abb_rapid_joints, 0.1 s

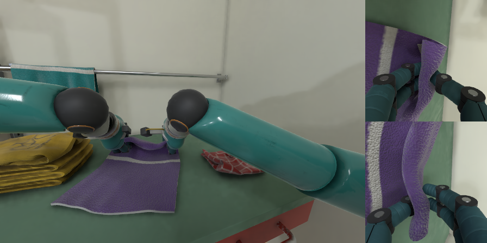R joints 47 24 -39 104 1 -79 53, 592 -71 922, 82 4 -56, 56 3 83, 0, tips 0 -10 146, 12 3 147, -12 5 148. L joints 76 41 -76 98 19 -67 -95, 623 69 923, 82 -7 -57, 57 -4 82, 0, tips 0 11 147, 12 -6 147, -12 -6 147. Torso joints 481. Base. Head -14 14. Camera 198 -22 1087, 94 -24 -24, -24 -97 0
T_ROB_R: MoveAbsJ [47.3,24.0,-39.5,104.2,1.1,-79.3,52.9], vmax, fine, tool0;
T_ROB_R: g_MoveTo 0.0;
T_ROB_R: Set_thumb [0.0,-10.0,146.1];
T_ROB_R: Set_index [11.5,3.4,146.9];
T_ROB_R: Set_middle [-11.5,5.2,148.2];
T_ROB_L: MoveAbsJ [75.6,40.9,-75.5,98.2,19.3,-66.9,-94.9], vmax, fine, tool0;
T_ROB_L: g_MoveTo 0.0;
T_ROB_L: Set_thumb [0.0,10.6,146.5];
T_ROB_L: Set_index [11.5,-6.0,147.5];
T_ROB_L: Set_middle [-11.5,-6.0,147.2];
Set_torso [481.2];
Set_base [0.0,0.0,0.0];
Set_head [-14.1,14.0];

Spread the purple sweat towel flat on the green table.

T_ROB_R: MoveAbsJ [46.8,23.9,-39.8,105.5,0.7,-80.1,52.9], vmax, fine, tool0;
T_ROB_R: Set_thumb [0.0,14.2,132.6];
T_ROB_R: Set_index [11.5,-14.8,137.4];
T_ROB_R: Set_middle [-11.5,-16.3,137.4];
T_ROB_L: MoveAbsJ [75.2,41.6,-75.5,100.0,18.9,-68.1,-94.3], vmax, fine, tool0;
T_ROB_L: Set_thumb [0.0,-15.4,132.2];
T_ROB_L: Set_index [11.5,14.6,136.9];
T_ROB_L: Set_middle [-11.5,12.7,137.4];
Set_base [5.8,-0.3,-0.2];
